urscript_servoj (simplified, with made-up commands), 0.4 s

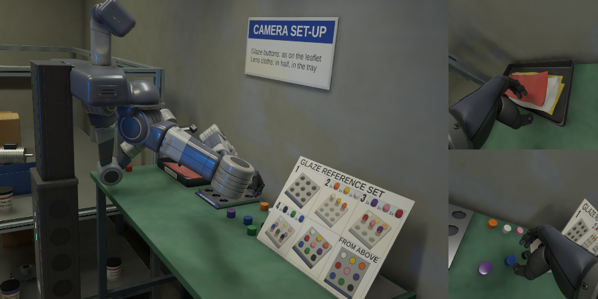R joints 51 70 -96 118 29 -92 89, 469 -193 110, 8 0 -100, 91 -40 8, 44, tips 15 17 124, 23 76 125, 6 76 125, -10 40 66, -22 39 59. L joints 38 18 -47 120 -18 -104 48, 445 264 98, 9 -1 -100, -70 -71 -6, 43, tips 15 -18 125, 24 -76 126, 6 -76 126, -10 -40 66, -22 -39 60. Torso joints 606. Base. Camera -327 -1313 627, 51 82 -26, 86 -51 6
right: servoj([0.8955, 1.2293, -1.6678, 2.0651, 0.5000, -1.6108, 1.5506])
right: rq_move(138)
right: set_thumb([0.015, 0.017, 0.124])
right: set_index([0.023, 0.076, 0.125])
right: set_middle([0.006, 0.076, 0.125])
right: set_ring([-0.010, 0.040, 0.066])
right: set_little([-0.022, 0.039, 0.059])
left: servoj([0.6706, 0.3060, -0.8256, 2.0920, -0.3196, -1.8140, 0.8452])
left: rq_move(142)
left: set_thumb([0.015, -0.018, 0.125])
left: set_index([0.024, -0.076, 0.126])
left: set_middle([0.006, -0.076, 0.126])
left: set_ring([-0.010, -0.040, 0.066])
left: set_little([-0.022, -0.039, 0.060])
set_torso([0.606])
set_base([0.000, 0.000, 0.0000])

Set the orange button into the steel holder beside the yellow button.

right: servoj([0.6830, 1.1991, -1.5997, 1.8188, 0.4784, -1.6422, 1.6300])
right: set_index([0.023, 0.077, 0.125])
left: servoj([0.9388, 0.1556, -0.7030, 2.2099, -0.2218, -1.6863, 0.5076])
left: rq_move(141)
left: set_middle([0.006, -0.076, 0.125])
left: set_little([-0.021, -0.039, 0.060])
set_base([0.000, 0.000, -0.0001])
